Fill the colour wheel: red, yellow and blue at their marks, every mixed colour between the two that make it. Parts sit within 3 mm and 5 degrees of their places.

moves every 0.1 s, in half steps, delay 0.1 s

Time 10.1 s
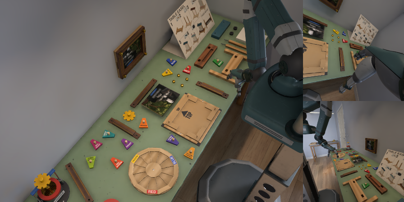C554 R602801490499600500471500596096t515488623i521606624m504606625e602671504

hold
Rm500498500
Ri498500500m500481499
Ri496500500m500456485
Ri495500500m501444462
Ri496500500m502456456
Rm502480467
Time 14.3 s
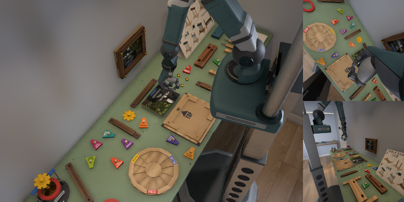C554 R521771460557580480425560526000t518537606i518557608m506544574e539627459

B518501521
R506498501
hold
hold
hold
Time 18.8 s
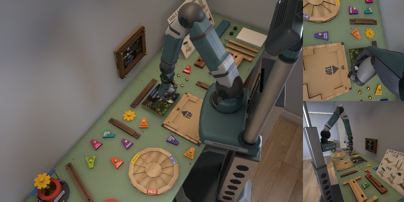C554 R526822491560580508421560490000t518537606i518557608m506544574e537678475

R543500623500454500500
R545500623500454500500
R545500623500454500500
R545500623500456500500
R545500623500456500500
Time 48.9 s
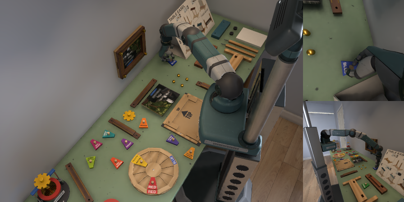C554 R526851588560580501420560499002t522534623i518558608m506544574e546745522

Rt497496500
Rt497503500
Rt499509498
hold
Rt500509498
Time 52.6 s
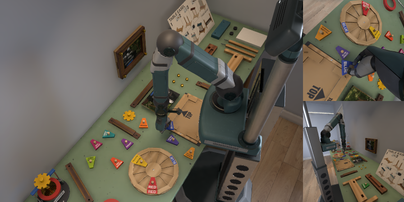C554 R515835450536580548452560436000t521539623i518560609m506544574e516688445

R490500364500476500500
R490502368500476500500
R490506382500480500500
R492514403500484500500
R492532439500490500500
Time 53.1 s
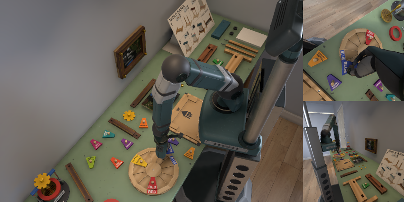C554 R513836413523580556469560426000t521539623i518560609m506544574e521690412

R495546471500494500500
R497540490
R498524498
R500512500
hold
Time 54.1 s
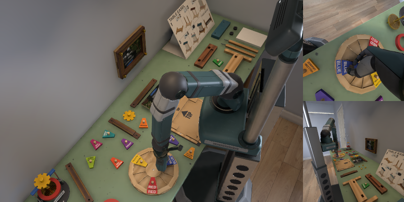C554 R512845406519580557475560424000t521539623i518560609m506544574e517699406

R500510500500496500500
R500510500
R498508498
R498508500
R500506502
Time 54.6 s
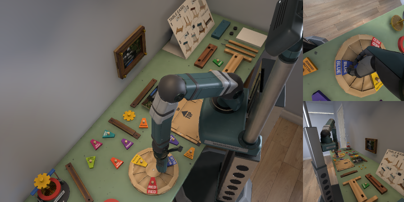C554 R512848406518580558477560424000t521539623i518560609m506544574e516701406

R500506502
R500504502
R500502502
hold
hold
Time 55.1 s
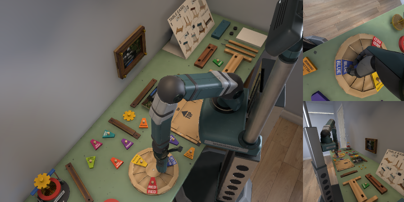C554 R512849407518580558477560424000t521538623i518559608m506544574e516702406

Rt500496501
hold
hold
Rt500498500
hold
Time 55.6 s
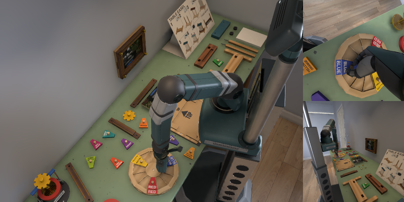C554 R511849407518580558477560424001t521535624i518558608m506544574e516702406

Rt499499500
Rt498500500
hold
Rt499500500
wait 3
R500492500
R500478500
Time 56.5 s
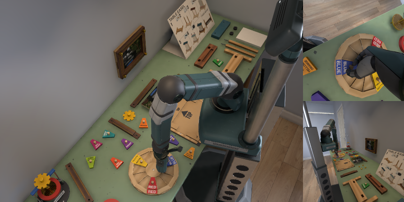C554 R511848407518580558477560424002t519534624i518558608m506544574e516701406

R496456502
R487442505500496500500
R465452512500488500500
R437470522500480500500
R406486530500470500500
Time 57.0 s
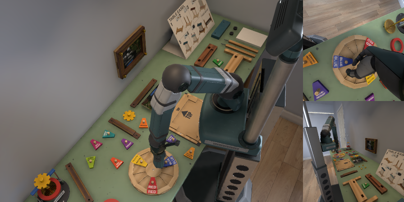C554 R504837409512580559483560422001t519534624i518558608m506544574e519692412

R388496537500464500500
R381500540500460500500
R379500542500460500500
R377500541500460500500
R377500541500460500500
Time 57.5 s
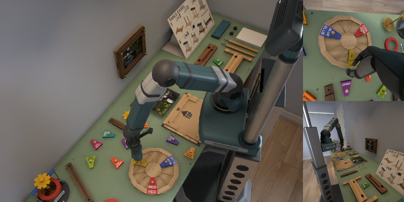C554 R470836420491580560512560421001t519534624i518558608m506544574e509700423

R377500541500460500500
R379500542500460502500
R379500542500460502500
R379500542500460502500
R381502540500460502500
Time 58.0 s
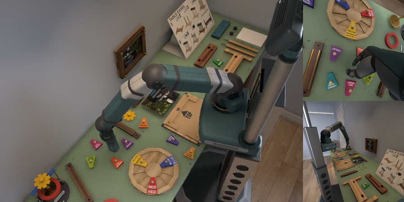C554 R436836431470580552541560431001t519534624i518558608m506544574e500716431

R392504537500464502500
R417518527500472502500
R446530518500482502500
R473528509
R492520501500498502500
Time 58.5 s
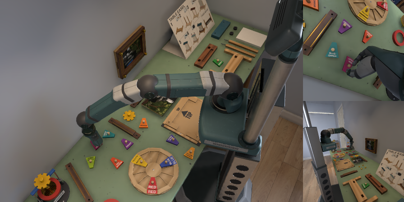C554 R417841437460580544555560441001t519534624i518558608m506544574e495734435

R498510500
hold
R500500500
hold
hold
R502510500
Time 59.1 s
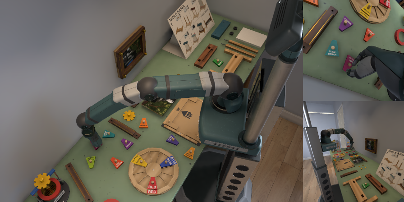C554 R416843437459580544554560442001t519534624i518558608m506544574e495737435

R504520500
R504526500
R500528500
R500528500
R500522500
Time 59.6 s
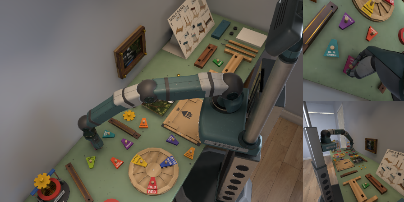C554 R417850437459580544554560441001t519534624i518558608m506544574e494743435

hold
R500502500
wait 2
Rt499496500
Rt497497500
Rt499509498
Rt499509498
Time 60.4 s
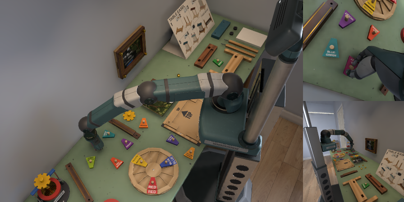C554 R417851437459580544554560441004t518531624i518557608m506544574e494744435

Rt500509498
Rt502509498
hold
hold
hold
R500492500t501507498
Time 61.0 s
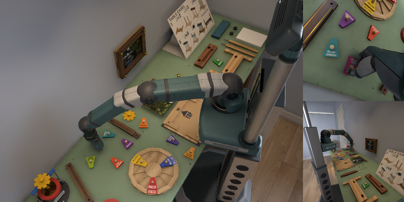C554 R417851437459580544554560441000t518537624i518558608m506544574e494744435

R500480500
R502454498
R511434495
R530436481500502500500
R552452465500506498500
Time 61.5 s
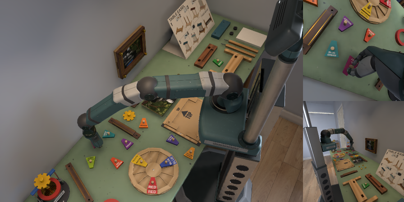C554 R418840436459580544554560441000t519538623i518560609m506544574e496729434

R576472450500510498500
R597490438500510500500
R608498431500512500500
R608500429500512498500
R608502431500512498500
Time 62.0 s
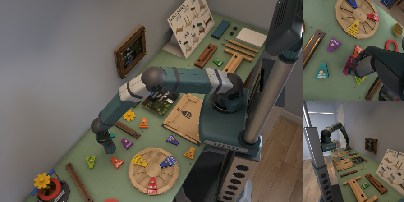C554 R442835421463580548548560437000t519539623i518560609m506544574e504709424

R608500431500512498500
R608500431500512498500
R608500431500512500500
R608500431500512500500
R608500431500512498500
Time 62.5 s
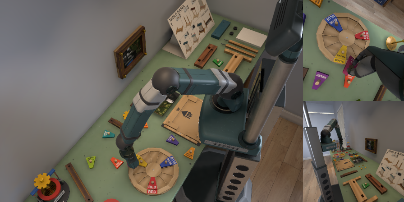C554 R472835402468580551541560432000t519539623i518560609m506544574e515699411

R606502431500512498500
R604502432500512500500
R591506441500510500500
R571514453500508500500
R543532470
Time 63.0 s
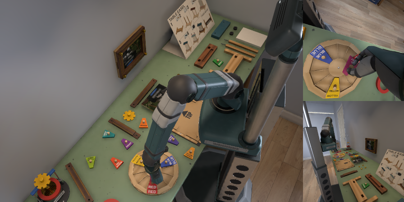C554 R499836385474580554534560428000t519539623i518560609m506544574e527696397

R520544486
R504538496
R500524500
R500510500500500500500
hold
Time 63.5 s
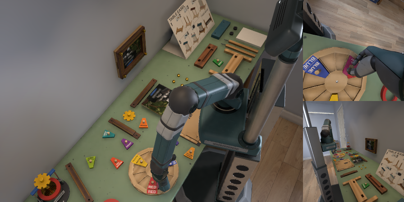C554 R504844382475580555533560427000t519539623i518560609m506544574e525702393

hold
R500502500500496500500
R500504498500492500500
R500508498500494500500
R500510500
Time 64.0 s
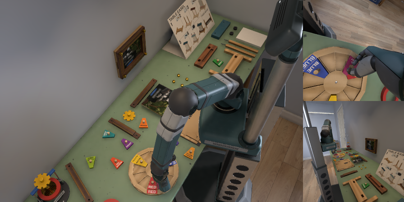C554 R504846381473580554536560429000t519539623i518560609m506544574e525703392

R500508500
R500508500
R500508500
R500508502
R500508502
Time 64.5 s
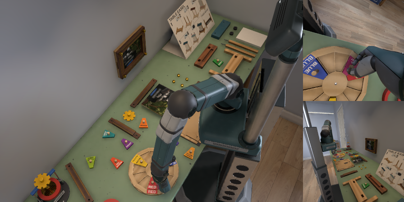C554 R504848381473580554536560429000t519539623i518560609m506544574e524705391

R500508502
hold
hold
Rt500496500
hold
hold
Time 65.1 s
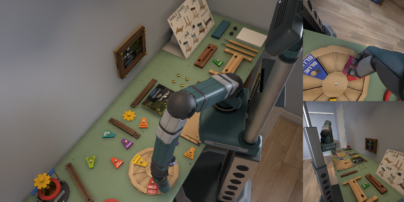C554 R503849382473580554536560429001t519535624i518558608m506544574e524706391

Rt500498500
hold
Rt499499500
hold
Rt498500500
Rt499500500
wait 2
R500490502
R500478502
R498458502500498500500
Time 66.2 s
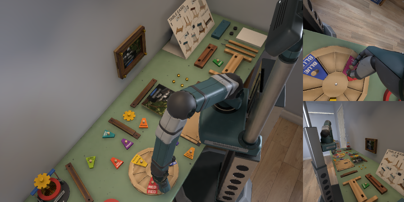C554 R503848382473580554536560429003t517533624i518558608m506544574e525704392

R493444507
R475452528500492500500
R455468548500486500500
R432486569500478500500
R419496584500474500500
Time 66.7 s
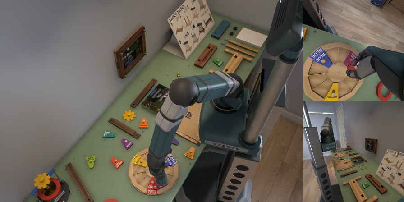C554 R498837387469580552540560431003t517533624i518558608m506544574e525696399

R412500591500472500500
R410500595500470500500
R410500595500470500500
R410500595500470500500
R410500595500470500500
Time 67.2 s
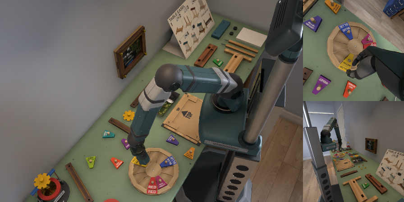C554 R471836414456580541559560446003t517533624i518558608m506544574e511699421

R408500595500470500500
R408500595500470500500
R408500593500470502500
R412502591500472502500
R421508584500474500500
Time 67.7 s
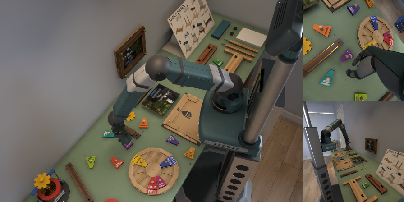C554 R446836439446580527572560464003t517533624i518558608m506544574e503707438

R439520562500480500500
R462532538500488502500
R482528518500494502500
R493518505
R498510500
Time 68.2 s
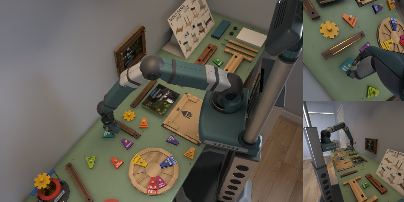C554 R435842451443580520576560474003t517533624i518558608m506544574e499716444

hold
hold
hold
R502508500
R502518500
R502526500
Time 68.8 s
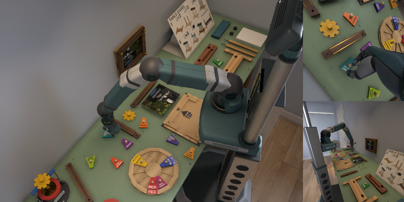C554 R435844451443580520576560474003t517533624i518558608m506544574e498718444

R500528500
R500526500
R500518500
R502510500
hold
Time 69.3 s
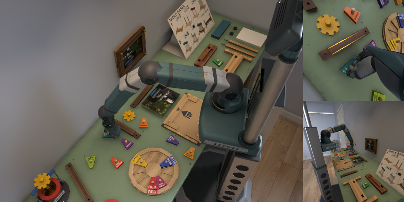C554 R435851451443580520576560474003t517533624i518558608m506544574e497722444

R500500500
hold
Rt500496500
Rt498499500
Rt500509498
Rt500509498
Rt500509498
Rt502509498
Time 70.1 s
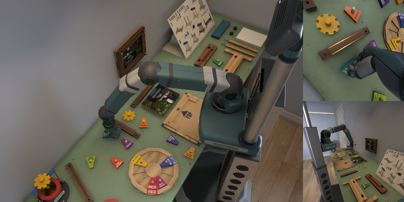C554 R435851451443580520576560474000t517537623i518559608m506544574e497723444

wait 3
Rt501507498
hold
hold
R500492500
R500476500
R504450498500502500500
R513432493500508500500
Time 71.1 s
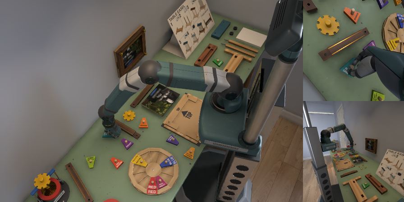C554 R435848451443580520576560474000t517538623i518560609m506544574e497720444

R534436479500528500500
R560454462500548500500
R586478447500566500500
R605494437500582500500
R611498435500588498500
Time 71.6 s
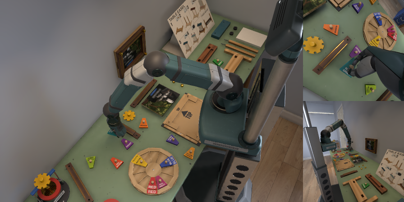C554 R451835442455580541558561446000t517538623i518560609m506544574e506702436

R611500435500590498500
R611500435500590500500
R611500437500590500500
R613502437500590498500
R611502441500588498500
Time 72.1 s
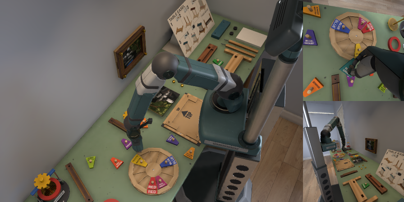C554 R483835425501580560498560420000t517538623i518560609m506544574e514694425

R596506450500580500500
R579512458500566500500
R551530473500542500500
R525544489500522500500
R508540497
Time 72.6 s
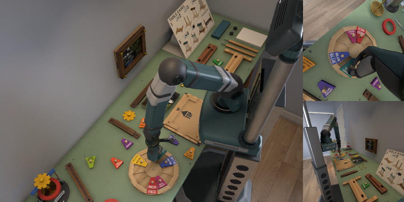C554 R506840414534580550455560434000t517538623i518560609m506544574e515695416

R502526500
hold
R500502500
hold
hold
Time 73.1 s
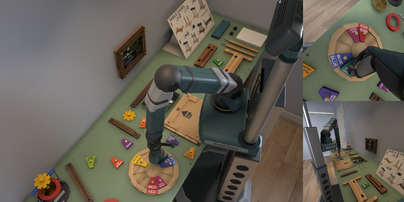C554 R506844414535580549454560435000t517538623i518560609m506544574e513698415

R498504500
R496508500
R496510500
R500510500
R500510498
R498508498
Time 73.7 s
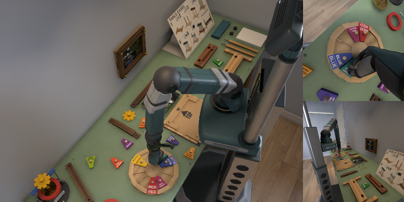C554 R506847414535580549454560435000t517538623i518560609m506544574e512701415

R498508500
R500508500
R502506500
R500506500
R500504500
